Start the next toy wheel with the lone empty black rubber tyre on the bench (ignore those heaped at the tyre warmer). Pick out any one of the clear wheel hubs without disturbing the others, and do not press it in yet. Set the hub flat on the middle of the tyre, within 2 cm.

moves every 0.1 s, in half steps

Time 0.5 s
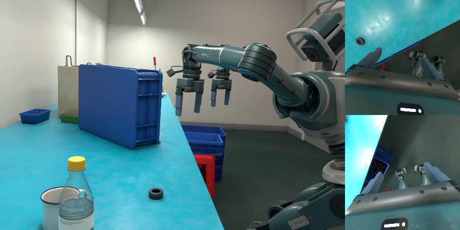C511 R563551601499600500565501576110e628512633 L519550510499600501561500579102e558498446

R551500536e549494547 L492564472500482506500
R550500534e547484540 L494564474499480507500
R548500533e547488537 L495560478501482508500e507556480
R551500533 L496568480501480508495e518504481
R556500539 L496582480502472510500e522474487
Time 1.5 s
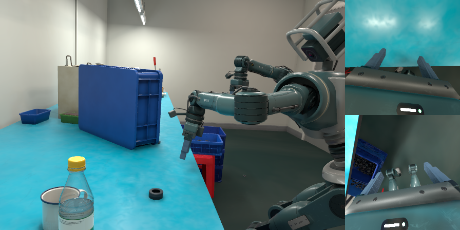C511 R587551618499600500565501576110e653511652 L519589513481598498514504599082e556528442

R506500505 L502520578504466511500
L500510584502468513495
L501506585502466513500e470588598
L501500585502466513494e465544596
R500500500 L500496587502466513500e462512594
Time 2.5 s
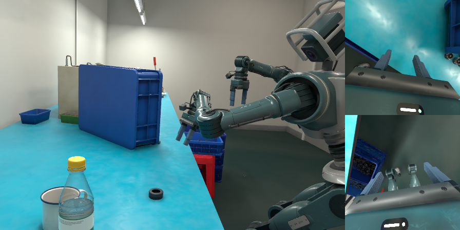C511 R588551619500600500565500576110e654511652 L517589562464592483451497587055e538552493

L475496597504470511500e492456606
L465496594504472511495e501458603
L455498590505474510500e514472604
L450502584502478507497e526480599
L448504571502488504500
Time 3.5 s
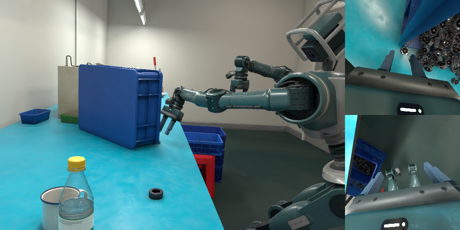C511 R588551619500600500565500576110e654511652 L494588596461589475431489571043e549538542

L495506506500502500500
hold
L498502499
hold
hold
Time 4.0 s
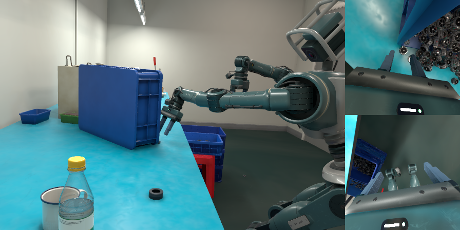C511 R588551619500600500565501576110e654511652 L494588597460588475431489572043e550537543

L490512494
L479522488
L476532488
L478536489
L485534493
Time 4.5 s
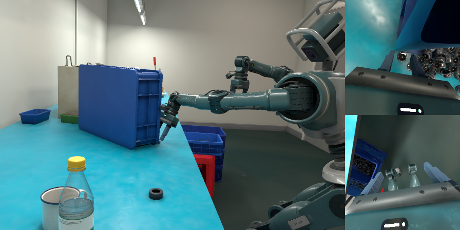C511 R588551619500600500565501576110e654511652 L489596594461589476431489572043e552539545

L493528496
L495522496
L495514496
L495508496
hold
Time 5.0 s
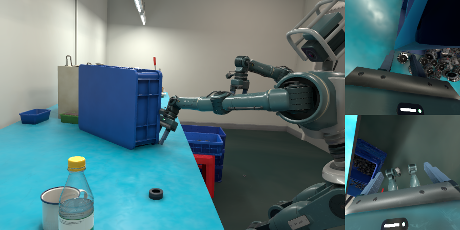C511 R588551619500600500565501576110e654511652 L488600594461589476431489572043e555540548

hold
L498502496499500502483
hold
hold
hold
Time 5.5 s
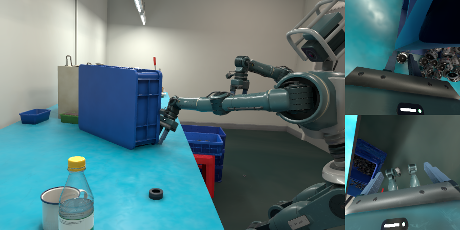C511 R588551619500600500565501576110e654511652 L488600594460588475431489572029e554541547

hold
hold
L502490501500500500495
L507476504
L520460504
L530452502
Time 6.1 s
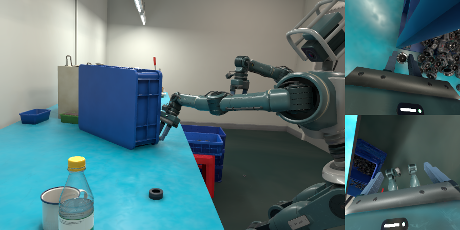C511 R588551619500600500565501576110e654511652 L491594595460588476431489572029e551540543

L539456488e461494444
L549462473
L556468456
L565476439
L565482424e467510409
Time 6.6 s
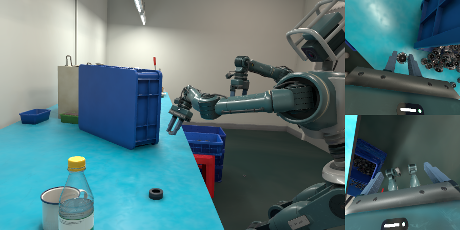C511 R588551619500600499565501576110e654511652 L507585583460588476432488572029e540542524

L553484413498500499500e468488408
L536488408e472470403
L522492403498502499500e478458400
L511496397e487468395
L503498398500502497500e498486394
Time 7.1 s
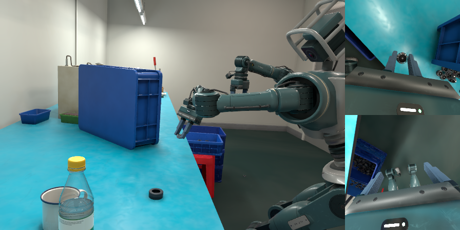C511 R588551619500600499565501576110e654511652 L514582556459588477433489573029e534535496

L495500398e507490393
L489500396500502500500e514486397
L485500398500504500500
L482500398498504499500
L480500399498504499500
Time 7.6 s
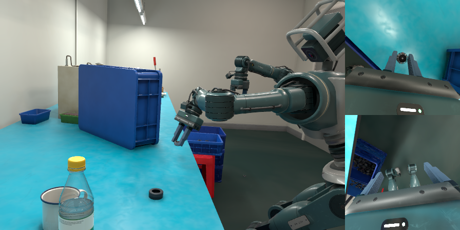C511 R588551619500600499565501576110e654511652 L510582528459589478436489576029e539532467

L479500401500504500500
L480502399499504502500
L480502397499504502500
L480500399
L480500399500502500500
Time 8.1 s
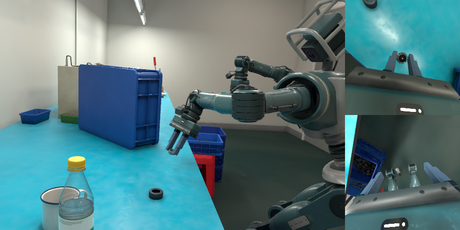C511 R588551619500600499565501576110e654511652 L505583500458588479438489578029e554527443

L479500398500504500500
L479500401500504500500
L482500401
L480500399500502500500
L481500402500504500500
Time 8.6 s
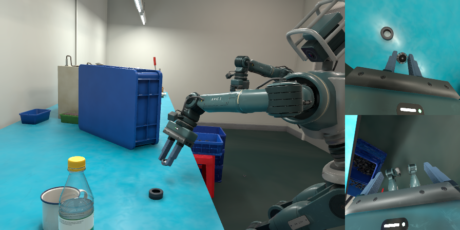C511 R588551619500600499565501576110e654511652 L500583472458589481441489580029e572520429

L483500412
L487500423e534492484
L489500436497500500500e526498488
L490500453
L493500468500500500500
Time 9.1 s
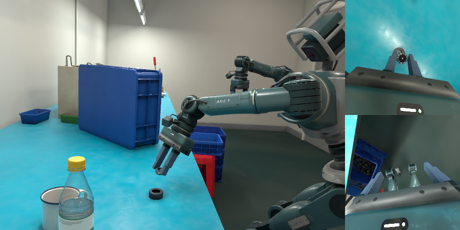C511 R588551619500600500565501576110e654511652 L496583454457588481442489580029e582517425

L496500480
hold
L501500498
hold
hold
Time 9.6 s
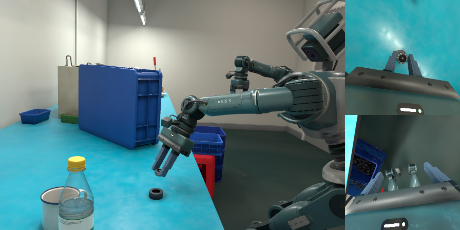C511 R588551619500600500565501576110e654511652 L496583452457588481442489580029e583517425

L499514502498500499500
L497526503
L496534505497498497500
L496538505497496497500
L496534505497498497500
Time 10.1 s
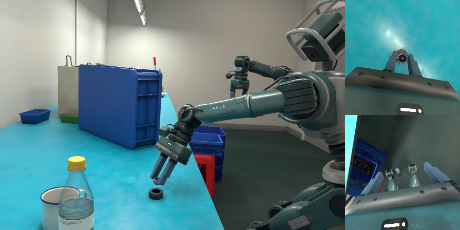C511 R588551619500600500565501576110e654511652 L495591453460589478440492580029e578518426

L497526503
L499520504
L500514503
hold
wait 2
L498500499
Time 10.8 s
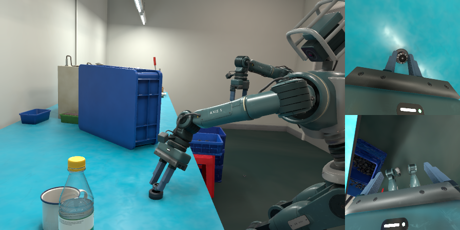C511 R588551619500600500565501576110e654511652 L495595454460589478440493580029e576518427

L498502499
hold
L500504500
hold
L499504502
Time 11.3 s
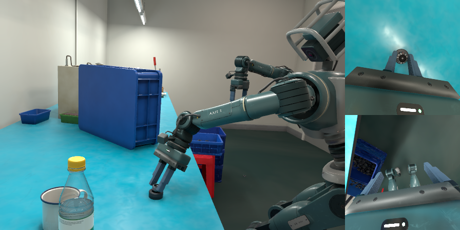C511 R588551619500600500565501576110e654511652 L495596454460589478440493580029e576518428

hold
L500504500
hold
L500504500
L500504500
L500500500
hold
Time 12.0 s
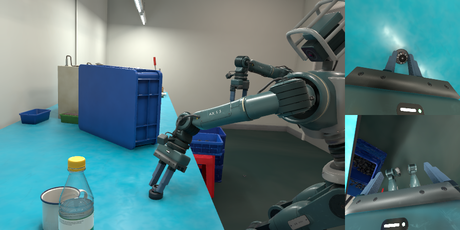C511 R588551619500600500565501576110e654511652 L495596454460589478440493580029e575518428

hold
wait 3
L500500500500500500515
hold
hold
hold
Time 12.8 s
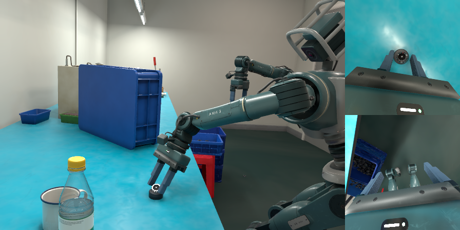C511 R588551619500600500565501576110e654511652 L495596454460589478440493580044e575518428

L500500500500500500504
L500494500
L500484500500500500507
L502468501
L503452500500500500513
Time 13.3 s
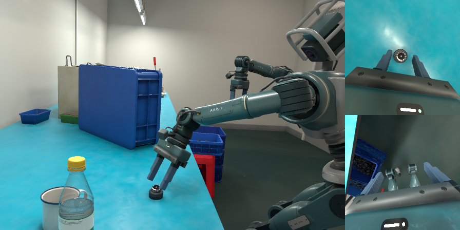C511 R588551619500600500565501576110e654511652 L495591454460589478440493580060e577518427

L509438502
L516426506500500500513
L522426508
L526434509500500500503
L523450509e515504495
